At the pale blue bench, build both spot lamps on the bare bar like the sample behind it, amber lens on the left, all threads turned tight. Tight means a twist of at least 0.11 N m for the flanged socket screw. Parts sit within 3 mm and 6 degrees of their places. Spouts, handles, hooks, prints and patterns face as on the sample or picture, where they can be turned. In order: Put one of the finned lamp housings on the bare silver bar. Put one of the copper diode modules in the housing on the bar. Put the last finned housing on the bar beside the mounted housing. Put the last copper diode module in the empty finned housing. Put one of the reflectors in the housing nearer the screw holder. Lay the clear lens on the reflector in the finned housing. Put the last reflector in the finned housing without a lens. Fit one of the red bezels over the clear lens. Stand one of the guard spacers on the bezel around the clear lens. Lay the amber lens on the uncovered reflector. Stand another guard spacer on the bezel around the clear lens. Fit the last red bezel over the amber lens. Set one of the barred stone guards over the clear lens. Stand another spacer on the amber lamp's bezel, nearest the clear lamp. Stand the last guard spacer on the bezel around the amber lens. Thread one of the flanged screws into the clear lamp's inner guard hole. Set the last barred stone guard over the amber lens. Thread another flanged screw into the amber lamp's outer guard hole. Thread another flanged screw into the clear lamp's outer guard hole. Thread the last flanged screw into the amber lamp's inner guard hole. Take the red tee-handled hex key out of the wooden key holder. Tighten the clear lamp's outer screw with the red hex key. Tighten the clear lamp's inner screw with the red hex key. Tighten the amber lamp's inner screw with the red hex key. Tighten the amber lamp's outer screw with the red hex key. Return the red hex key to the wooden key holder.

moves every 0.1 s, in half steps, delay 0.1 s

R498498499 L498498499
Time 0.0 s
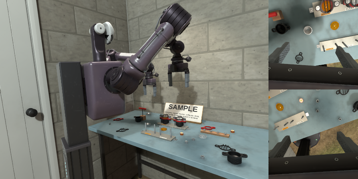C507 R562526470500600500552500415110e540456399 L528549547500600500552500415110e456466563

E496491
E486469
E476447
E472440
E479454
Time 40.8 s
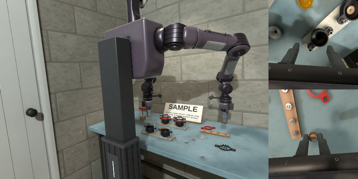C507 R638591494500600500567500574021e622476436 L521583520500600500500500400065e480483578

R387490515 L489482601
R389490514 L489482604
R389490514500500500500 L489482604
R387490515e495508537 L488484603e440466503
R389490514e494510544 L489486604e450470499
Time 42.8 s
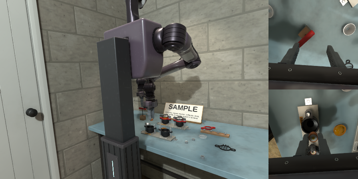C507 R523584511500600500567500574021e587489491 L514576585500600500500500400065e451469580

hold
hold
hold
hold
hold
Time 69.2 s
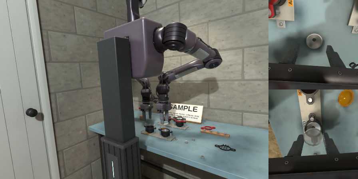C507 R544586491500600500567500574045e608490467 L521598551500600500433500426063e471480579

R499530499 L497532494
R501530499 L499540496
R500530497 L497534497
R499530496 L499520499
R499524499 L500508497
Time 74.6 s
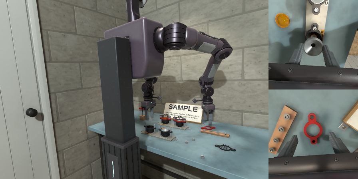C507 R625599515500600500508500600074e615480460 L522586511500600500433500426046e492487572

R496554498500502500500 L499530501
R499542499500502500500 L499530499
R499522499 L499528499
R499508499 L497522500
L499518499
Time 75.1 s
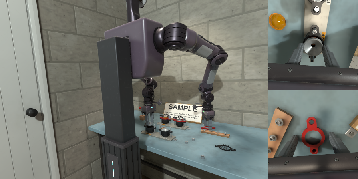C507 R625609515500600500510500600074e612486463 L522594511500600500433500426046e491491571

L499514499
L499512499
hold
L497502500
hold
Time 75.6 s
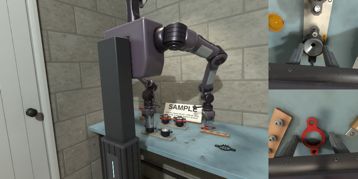C507 R625610515500600500510500600074e612486463 L522597511500600500433500426046e491493570

hold
R497498497500500500476 L499500499500498500510
hold
hold
hold
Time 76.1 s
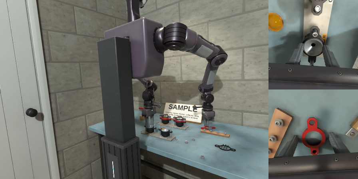C507 R625610515500600500510500600074e612486463 L522598511500600500433500425056e491493570

hold
hold
R497498500
hold
hold
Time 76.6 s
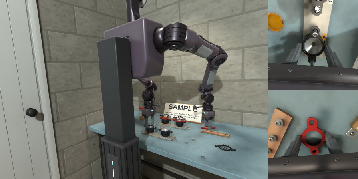C507 R625610515500600500510500600055e612486463 L522598511500600500433500425056e491493570

hold
R499496499 L499496499
R499486499 L499488499
R496474498 L497478500
R490462495501502499500 L494462505e498472513
R479454492500504500500 L491446514
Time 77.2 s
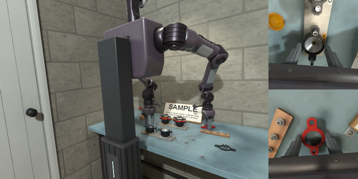C507 R625606515500600500510500600055e614483461 L521594511500600500433500425056e491490571

R461460487500508500500 L483438532
R440470481500514500500 L475436550
R420474478500518500500 L468444566
R408474473499520501500e508490485 L462458577
R404472471499520501500 L459476583
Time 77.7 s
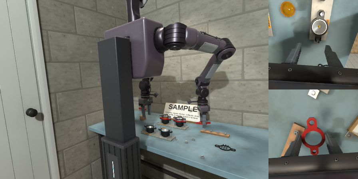C507 R610597511500600501522499598055e618478454 L516578524500600500433500425056e473476579

R405472470500522500500 L459490583e401464506
R405472470500522500500 L465498572e419472500
R407474468500520500500 L473500557
R407476468500520500500 L483500537
R404478468499522501500 L492500521
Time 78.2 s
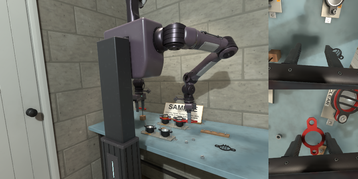C507 R584590503501600501541499591055e619479452 L506576544500600499433500425056e452470580

R403482467499522501500e487514528 L495500507
R402486470500522500500
R404492468500522500500 L499498499
R407496468500522500500
R419498473500518500500
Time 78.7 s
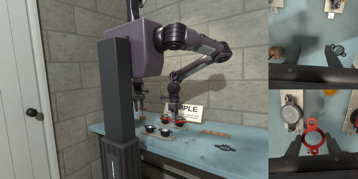C507 R557586494500600500559500581055e613486461 L506576546500600500433500425056e451469579

R435500478500514500500
R457500485499510501500
R476500492
R492500494500502500500
hold
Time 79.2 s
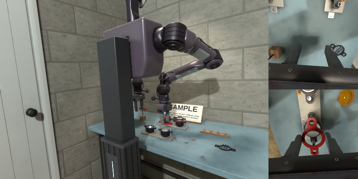C507 R544586491500600500566500575055e609491466 L506576546500600500433500425056e451469579

hold
hold
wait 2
R503500497
hold
hold
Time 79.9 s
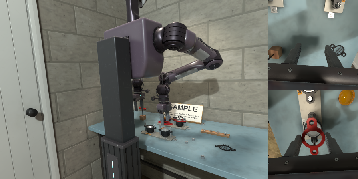C507 R545586491500600500567500575055e609491466 L506576546500600500433500425056e451469579

hold
R497508500e498500504
R494516503e495504507
R496520501e496510501
R499520499e497510497
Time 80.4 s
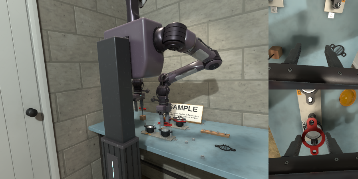C507 R544589491500600500567500575055e608491467 L506576546500600500433500425056e451469579

R500518497501500501500e499506496
R500518497
R499522496
R499526499
R499520499
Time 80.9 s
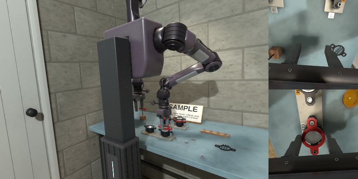C507 R544596491500600500567500575055e607495466 L506576546500600500433500425056e451469579

R500510497
hold
R500500497
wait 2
R500500497500500500510
hold
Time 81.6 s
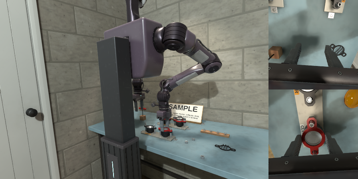C507 R544597491500600500567500575055e607496465 L506576546500600500433500425056e451469579

hold
hold
hold
hold
R499492499
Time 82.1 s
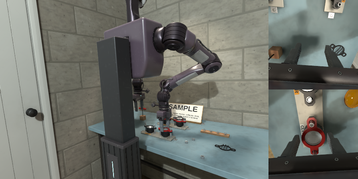C507 R544597491500600500567500575065e607496465 L506576546500600500433500425056e451469579

R499480499
R505468493
R513460485
R530466470
R548482454e537470448
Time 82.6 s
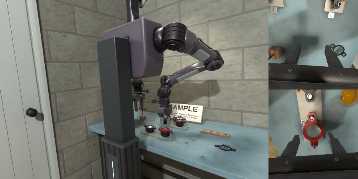C507 R547589488500600500567500575065e611491462 L506576546500600500433500425056e451469579

R564500439e542470424
R573514429e542472400
R573526429e534478391
R566536435e518494386
R549534450e506504405
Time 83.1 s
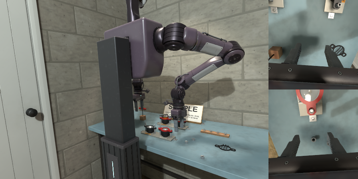C507 R566594471500600500567500575065e620485435 L506576546500600500433500425056e451469579

R531522469e499504442 L499500499
R516512485e499502472
R506504495
hold
hold
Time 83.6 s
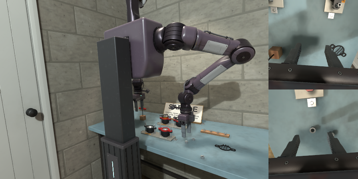C507 R570598467500600500567500575065e620486426 L506576546500600500433500425056e451470579

hold
hold
hold
R496500498
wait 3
R497510500500500500471
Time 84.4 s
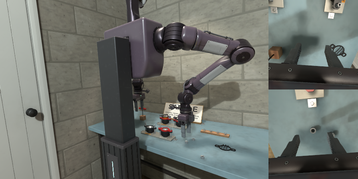C507 R570598467500600500567500575065e620486427 L506576546500600500433500425056e451470579

R497524500
R497542500
R499552499
R499542499501500499500
R499524499
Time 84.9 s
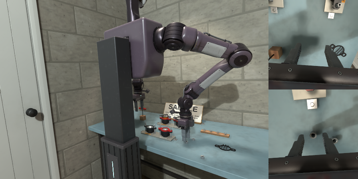C507 R570607467500600500567500575036e618492429 L506576546500600500433500425056e451470579

R499510499
hold
hold
R499498499500500500477
hold
hold
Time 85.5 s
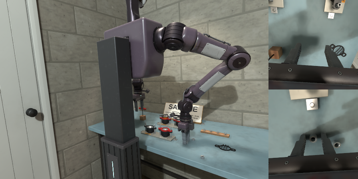C507 R570609467500600500567500575036e618493430 L506576546500600500433500425056e451470579

R499500499
hold
hold
R499498499
R499488499
R500474500
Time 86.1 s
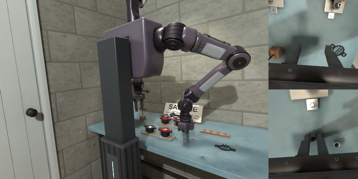C507 R569608467500600500567500575016e618492429 L506576546500600500433500425056e451470579

R496452504
R487432509e510472508
R475424520
R463422534
R450432546
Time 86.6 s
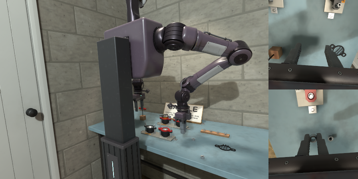C507 R565591472500600501567499575016e620487433 L506576546500600500433500425056e451470579

R442448552
R445470550e478510595
R454486542
R469494528
R482498513
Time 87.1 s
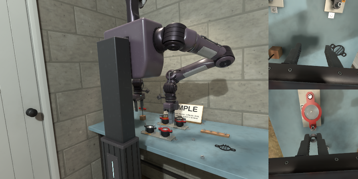C507 R552583484500600500567500575016e615490454 L506576546500600500433500425056e451470579

R493500504
hold
hold
hold
hold
hold
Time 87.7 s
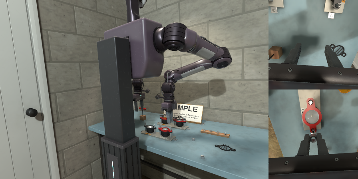C507 R551583485500600500567500575016e614490455 L506576546500600500433500425056e451470579

hold
R502500496
hold
hold
hold
R499514499
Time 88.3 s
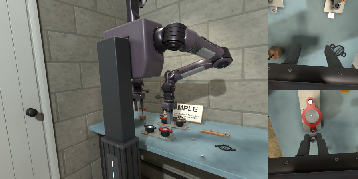C507 R551583485500600500567500575016e614490455 L506576546500600500433500425056e451470579

R499528499
R499534499
R500532497
R500526497
R500518497
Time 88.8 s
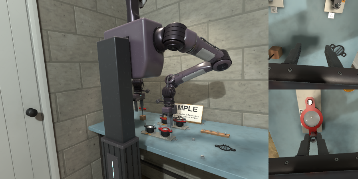C507 R551591485500600500567500575016e613493454 L506576546500600500433500425056e451470579

R500516497
R499514499
R499510499
R499506499
R500504497
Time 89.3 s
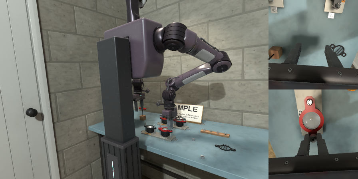C507 R551595485500600500567500575016e612496454 L506576546500600500433500425056e451470579

hold
hold
hold
R499500499500500500520 L500498497500500500508
hold
hold
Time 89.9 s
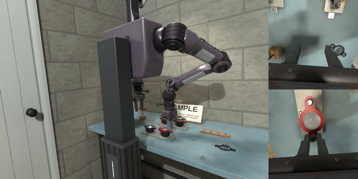C507 R551595485500600500567500575016e612496454 L506576546500600500433500425058e451470579

hold
hold
hold
R500494497 L504500496
R500484497 L512500492
R501474499 L528500483
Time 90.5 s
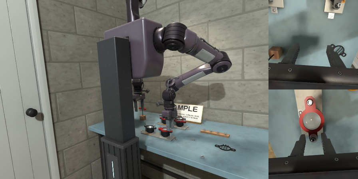C507 R551594485500600500567500575036e613495453 L507576545500600500433500425064e453470580

R501470499 L547500474
R502476493 L563506465
R505488487 L576516458e605518497
R508496474 L581530456e608526488
R516498453 L580540457e602534478
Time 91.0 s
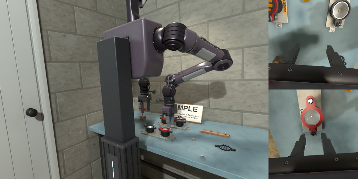C507 R552589484500600500567500575036e614493453 L520579539500600499433499425064e471473580

R523500433e523482439 L574548457
R531500418e525474415 L571552460
R534498407e522468391 L567552464
R536498405e511468363 L558546469
R536500405e491472335 L544534477
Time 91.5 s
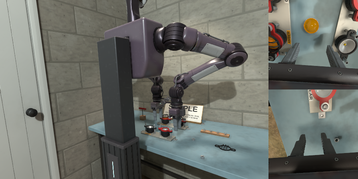C507 R560589463500600500567500575036e620486424 L543593527500600499433499425064e498486569

R536502403e470462327 L525520486
R534506404e453450340 L509508495
R534514407 L500502500
R534524412
R531532426
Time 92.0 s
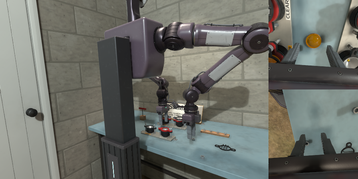C507 R570591437500600500567500574036e609473386 L548598524500600500433500425064e502488567

R524532443
R515522462
R505510479
R498504491
hold
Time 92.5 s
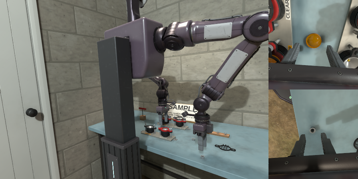C507 R575598425500600500567500575036e605470382 L548598524500600500433500425064e501488567

R497498500
hold
L497504500
L496514498
L496530498
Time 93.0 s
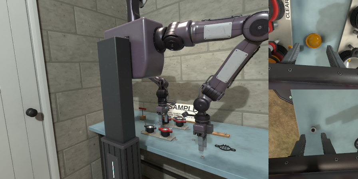C507 R575598425500600500567500575036e605470382 L548599524500600500433500425064e502489567

L497546500
L497546500501502499500
L496532498
L497516500
L497504500
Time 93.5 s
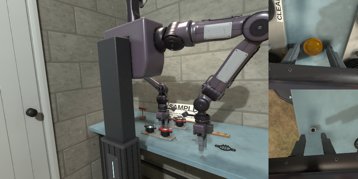C507 R575598425500600500567500575036e605470382 L548609524500600500433500426064e502495563

hold
hold
hold
L499498501500498500479
hold
L497500500500500500500
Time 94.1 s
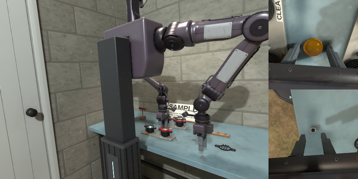C507 R575598425500600500567500575036e605470382 L548609524500600500433500425062e502495564

hold
hold
hold
L499492499
L497482500
L493462498
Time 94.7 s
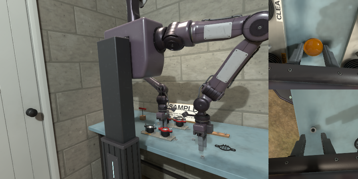C507 R575598425500600500567500575036e605470382 L548608524500600500433500426045e502495564

L487438495
L474424486e489460524
L456422478e485458525
L438434470
L423454462
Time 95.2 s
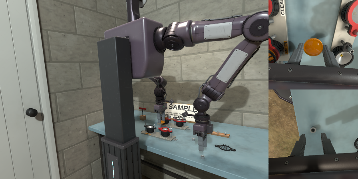C507 R575598425500600500567500575036e606470382 L541590520501600500433501426045e497485570

L421474461
L431490465
L447498475
L465500483
L481500491
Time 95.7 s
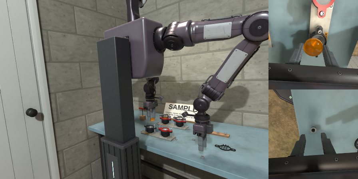C507 R575597425500600500567500575036e606470382 L523585512500600500433501426045e492487572

hold
hold
L497500500
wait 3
L497500500
hold
hold
R499510501 L496512501e503500500
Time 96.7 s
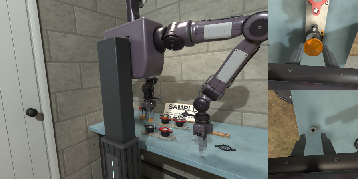C507 R575598425500600500567500575036e606470382 L522585511500600500433500426045e492487572

R497524503 L496524501
R497542503e517534528 L497528500
R497552503e515544532 L497528500
R494542500e511536527 L497528500
R497524500e505520514 L496526498
